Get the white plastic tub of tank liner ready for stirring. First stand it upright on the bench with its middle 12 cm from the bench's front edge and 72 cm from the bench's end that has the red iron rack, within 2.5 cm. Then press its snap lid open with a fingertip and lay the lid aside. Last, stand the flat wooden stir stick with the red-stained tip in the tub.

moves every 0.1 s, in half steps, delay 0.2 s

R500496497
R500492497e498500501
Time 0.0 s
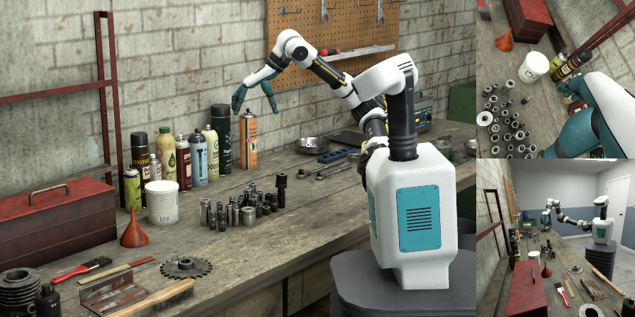C517 R510609751500600500400500501096t515488623i521606624m504606625r487607622l472604602e597610751

R500482497e503486500
R503466497e509464498
R503452497e513448497
R502442496501500502500e518428493
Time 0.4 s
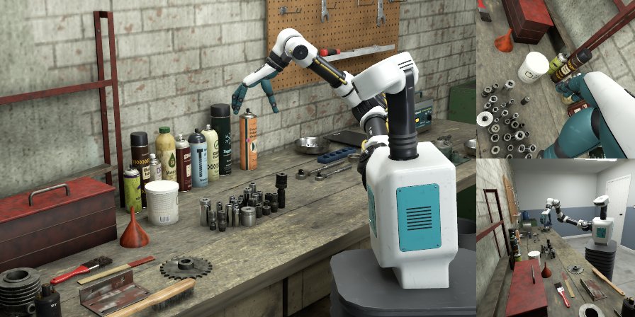C517 R511606751500600500400500501096t515488623i521606624m504606625r487607622l472604602e599607751

R500434497e528402484
R497436497e524404482
R497440497e517416486
R497450497e506442498
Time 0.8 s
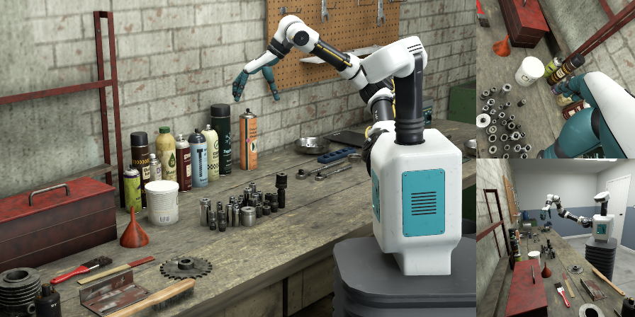C517 R511595751500600500400500501096t515488623i521606624m504606625r487607622l472604602e604588747

R497450500e504446499
R496450498e503448500
R497448497e503444500
R499450496e503448500
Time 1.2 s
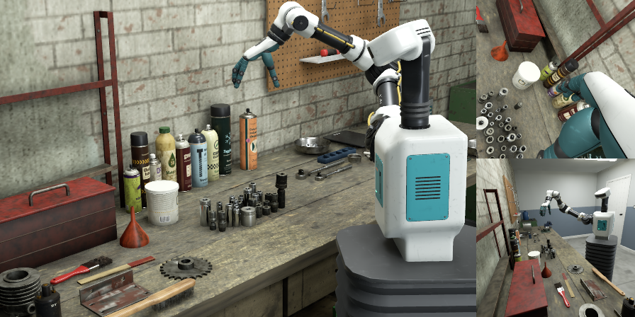C517 R511586751499600500400499501096t515488623i521606624m504606625r487607622l472604602e606576746

R497452497e501452502
R497452497e500448500
R497456497e500456503
R497456497e498458501
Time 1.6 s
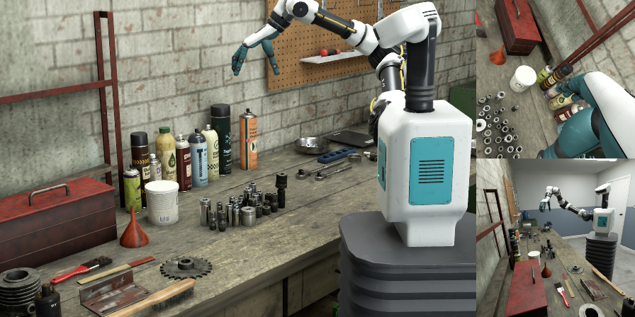C517 R511577751500600500400500501096t515488623i521606624m504606625r487607622l472604602e607564745

R497460497e497464505
R497458497e498462504
R497458497e497462503
R497460497e495464504
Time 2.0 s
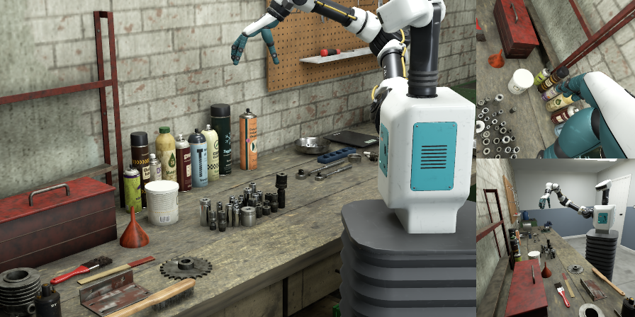C517 R511570751499600500400499501096t515488623i521606624m504606625r487607622l472604602e607556745

R497466497e493480511
R497480497499500498500e489500518
hold
hold
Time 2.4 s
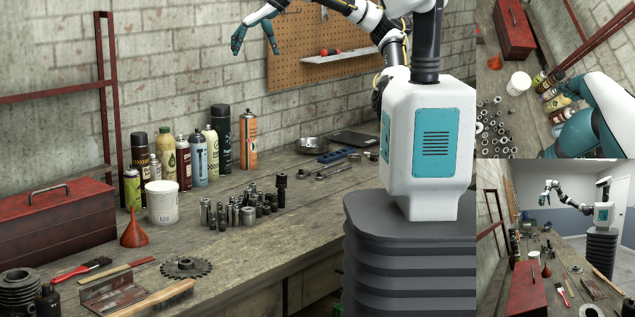C517 R511564750500600500400500501096t515488623i521606624m504606625r487607622l472604602e607550746

R497498497
hold
hold
hold
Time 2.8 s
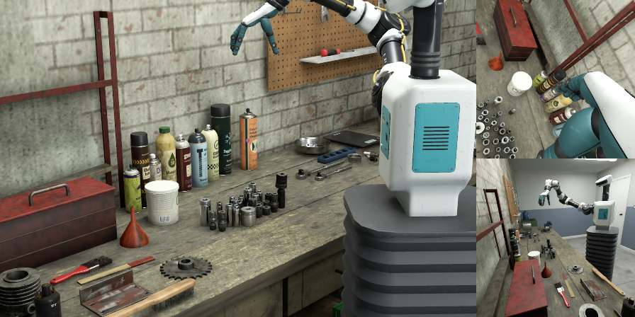C517 R511564751500600499400500501096t515488623i521606624m504606625r487607622l472604602e607551746

Rt500497499i500504498m500502499
Rt499489495i500513494m500508496r500505498l500502499
Rt499482490i500520487m500516490r500510494l499507495
Rt502480485i500520485m500518487r500518488l499513489
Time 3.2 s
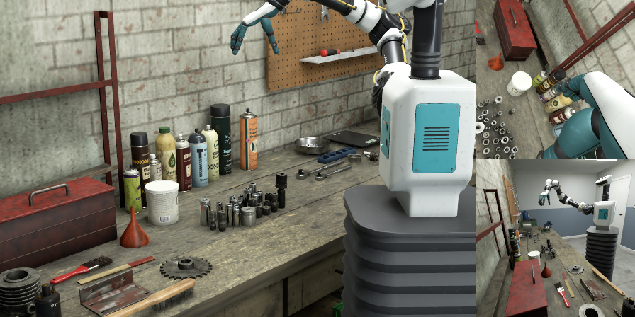C517 R511564751500600500400500501096t515484622i521609623m504609624r487608621l472605602e607550746

Rt503486488i500513489m500512490r500518486l498515486
Rt500493492i500506493m500509492l499512489
Rr500507494
Ri500501499l499504495
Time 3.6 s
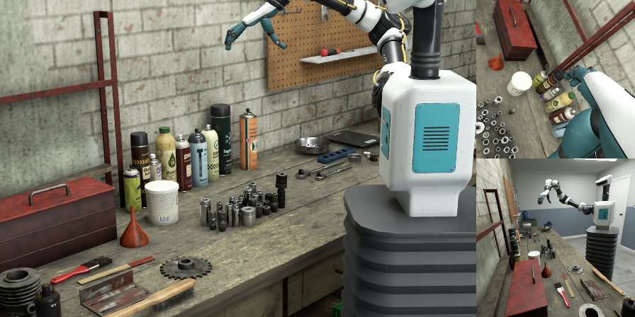C517 R511564751500600499400500501096t516464607i521629608m504627611r487628607l471618591e607550746

Rl499504495
R497496500501500502500
R495496504
R492496512501500504500
R488496523501500507500
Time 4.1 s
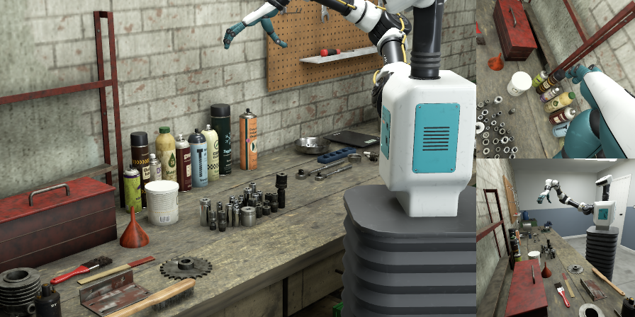C517 R511564751500600500400500501096t515464606i521630607m504630608r487631604l470623586e607551746

R483498533499500511500
R480502541499500511500
R476506549499500514500
R473510555500500516500
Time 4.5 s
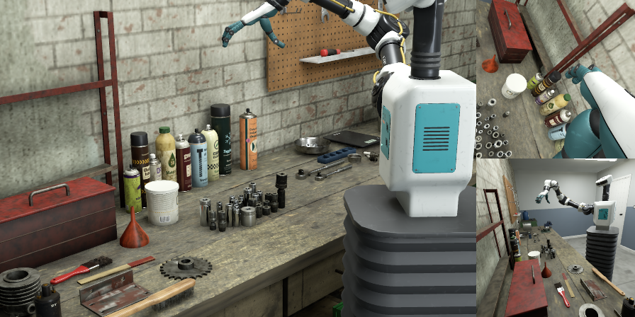C517 R508564756494600500400494501096t515464606i521630607m504630608r487631604l470624585e604557749

R470516560500500516500
R468524564500502516500
R465532567499502514500
R456546566499502514500e446574507
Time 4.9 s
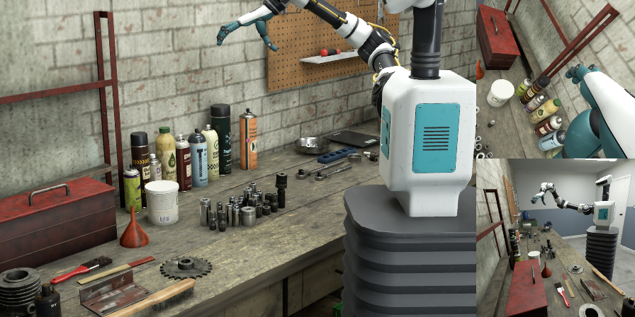C517 R503567767485599499401485501096t515464606i521630607m504630608r487631604l470624585e598569752

R452556564499504511500e448564500
R447570555498504510500e432576497
R444580548e426578490
R437590537500500503500e419576482
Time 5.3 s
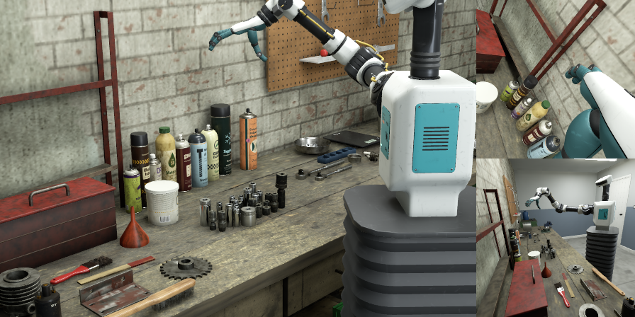C517 R495576780476597498403476503096t515464606i521630607m504630608r487631604l470624585e587583753

R431598524
R426606508499498498500
R423610492499496496500
R421610475499492493500
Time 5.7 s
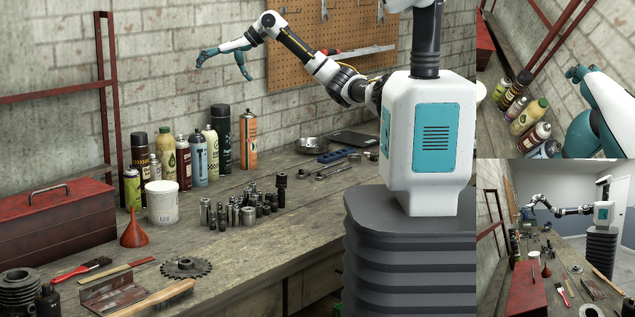C517 R483594788474597496403474504096t515464606i521630607m504630608r487631604l470624585e572597749

R421608460501490489500
R422602443502488487500
R423598429504486486500
R428590422505484488500
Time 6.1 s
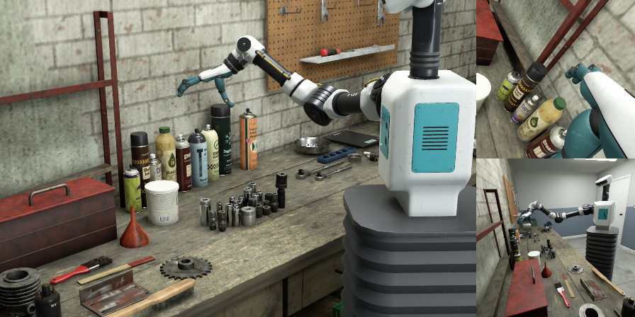C517 R468615783480598494402480499096t515464606i521630607m504630608r487631604l470624585e554606739

R433580415505482488500
R440570411505480488500
R448560411505480488500
R455550413507480489500
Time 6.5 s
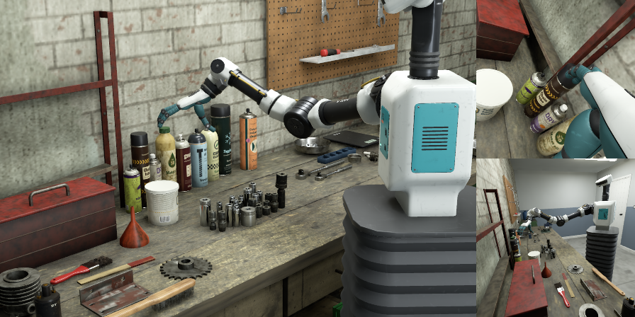C517 R454633769489599495401489488096t515464606i521630607m504630608r487631604l470624585e541610727

R460542416507482489500
R469532424506484492500
R476524434505486493500
R483518446503488495500
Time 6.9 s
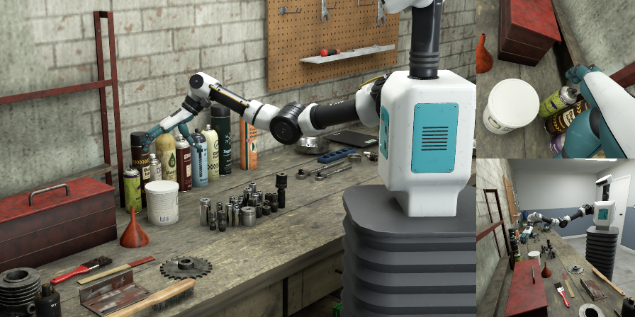C517 R445644753498600498403497475096t515464606i521630607m504630608r487631604l470624585e532611716

R488510458503490495500
R494506471
hold
R502498493
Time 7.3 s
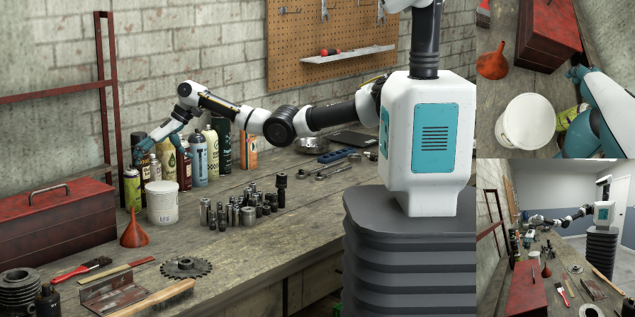C517 R441648744502600500405502467096t515464606i521630607m504630608r487631604l470624585e528610711

hold
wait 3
R505494496
R506490495
hold
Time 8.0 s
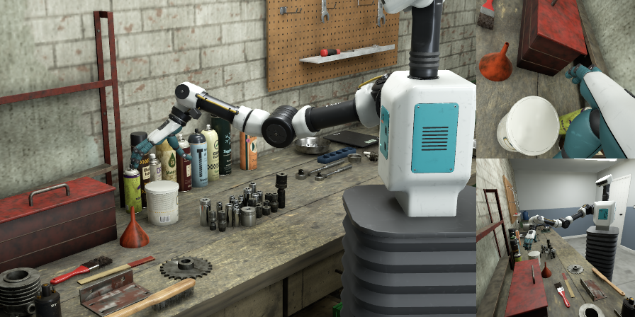C517 R441648743502600500406502467096t515464606i521630607m504630608r487631604l470624585e528611711

R506494495
hold
hold
hold
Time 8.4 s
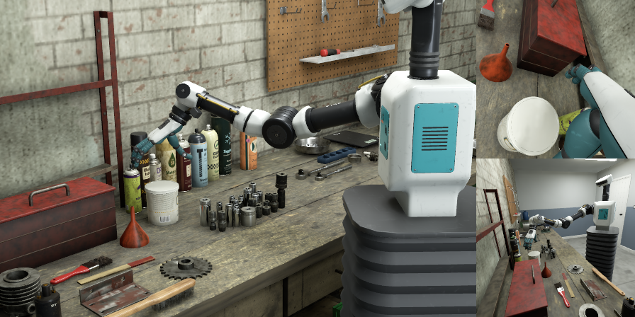C517 R441647742502600500405502467096t515464606i521630607m504630608r487631604l470624585e529612711

R503520497t500505505i500494505m500495504r500495505l501495505
R502546496
R502568496i500494505m500496504r500494505
R500566497t500502503i500496503m500496504r500496503l500501499
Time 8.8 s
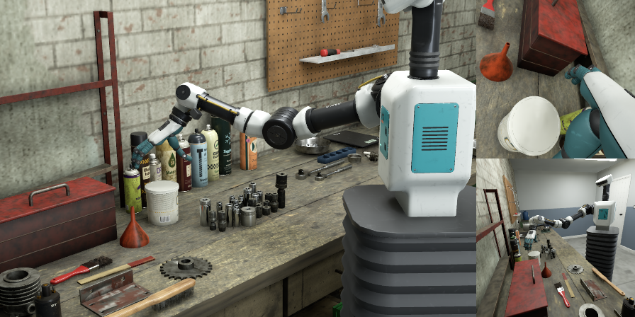C517 R441652742502600500406502467096t515467609i521626611m504626611r487627608l471618591e529613711

R503558497t500502502r500497502
R503542497t500502502m500499500
R505524496t500504502i500496502m500498500
Rt500501500i501500500m500499500
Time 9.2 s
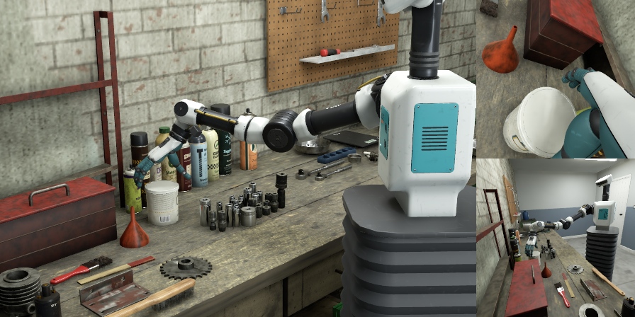C517 R441663742502600500406502467096t515470613i521622614m504623615r487623611l472618592e529614709

Rt500503501i500498501m500499501
Rt500499500i500502499m500500501
hold
Rt500501501i500496503m500496504r500495504l500495505
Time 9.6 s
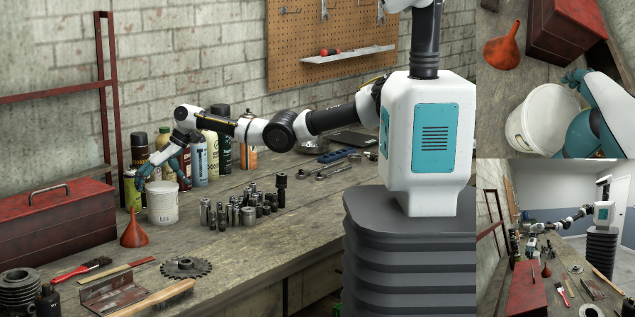C517 R441665742502600500406502467096t515473614i521620615m504622615r487623611l471618592e529614709

Rt500503502m500495504
Rt500504503i500495504m500495504r500494504l500495505
Rt500504502i500496503m500494503r500494504l500495504
Ri500495503m500494503r500494504
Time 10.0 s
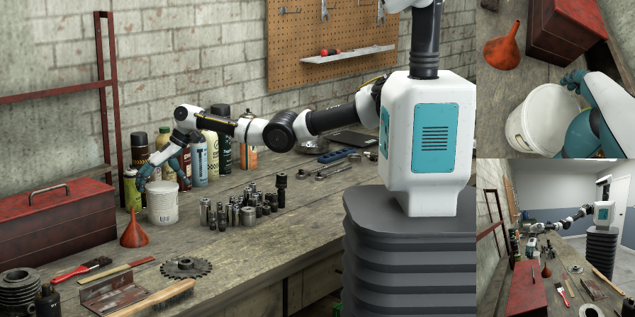C517 R441665742502600500406502467096t515475616i521617618m504617619r488618615l472612597e529614709

Rt500503501i500494503m500495503r500494503l500496503
Rt500504502i500495503m500496503r500494503l500493505
Ri500496503m500496503r500494503
Rt500504502i500501499m500495502
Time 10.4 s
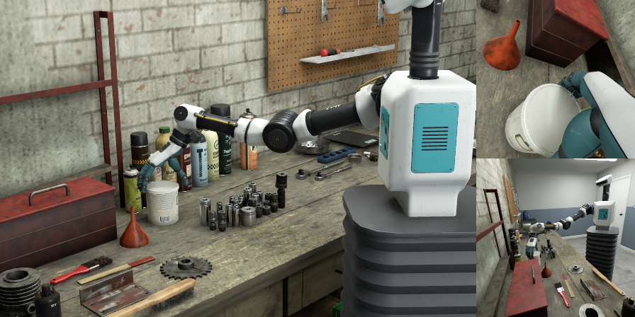C517 R441665742502600500406502467096t515479618i521611621m504611623r488610620l472606601e529614709

R506496498t500504502i500501499m500499500r500495501
Rt500504503i500500499r500495500
Rt500503503i500501499r500495500l500503498
Rt500504502i500501499r500496500
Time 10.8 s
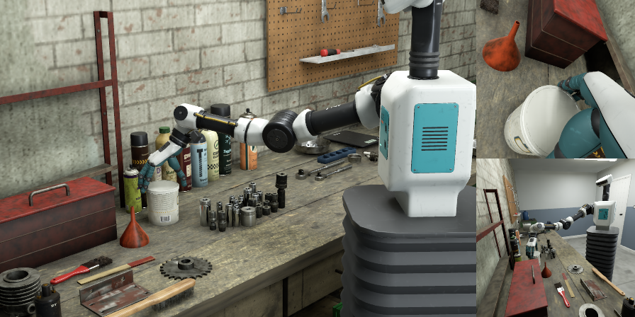C517 R440664742501600500406501467096t515484621i521611622m504609624r488603622l472602603e529614709

Rt500507502r499500500
Rt500506502r500501500l500502499
Rt501508501
Rt500510503i500491504m500498501r500499500
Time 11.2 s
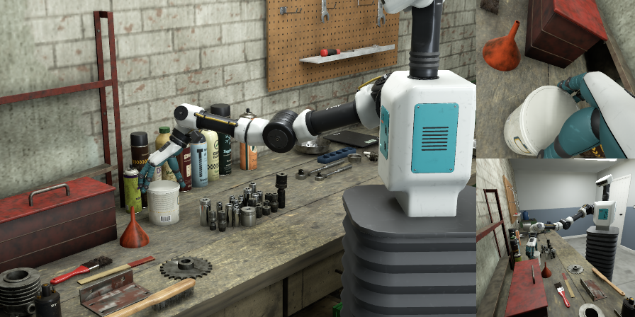C517 R441664742501600500406501467096t515489623i521611622m504609624r487602622l471606601e529614709

Rt500508502i500490504l501499501
Rt500507502i500489504m500498500
Rt500510502m500498500
Rt500511502
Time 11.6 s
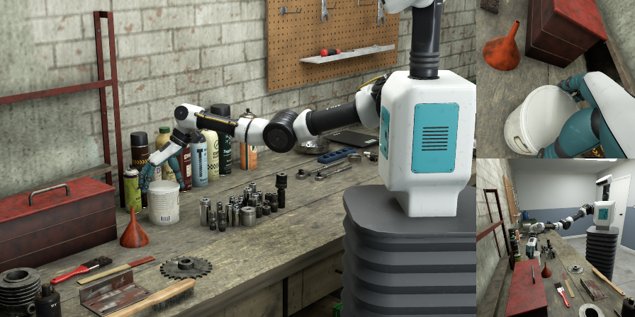C517 R441664742501600500405501467096t515491624i522609623m504608624r487602621l472605602e529614709

Rt500513503i499490503
hold
Rt500515503i499489504m500497501
hold
Rt500517503i499488504m500496501
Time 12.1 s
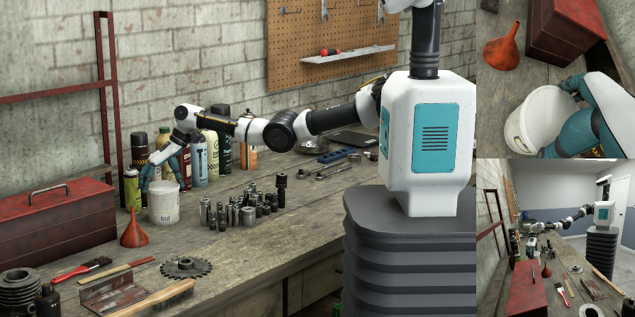C517 R441664742502600500405502467096t515492624i521609623m504608624r487602621l472605602e529614709

hold
Rt500518503i499485504m500495500r501498501
Rt500520503
Rt500521503i499485504r501497501
Rt500523503m500495501
hold
Rt499525503i499484504m500494501l500499500
hold
Rt499527503i499483505m500492501r500496501l500501500
hold
Rt500529503i499481505
